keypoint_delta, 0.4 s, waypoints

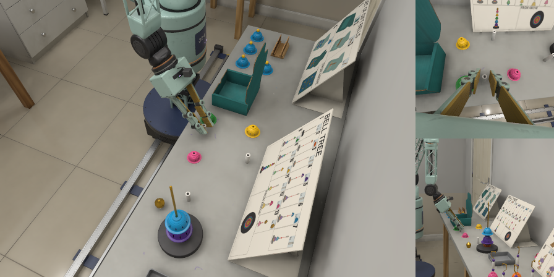R -20 889 729, 50 79 -35, -58 0 -81, 30. Base. Camera 935, -1 80 60, 100 1 0

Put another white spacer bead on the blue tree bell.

R501500501481500474515499522 B500500500
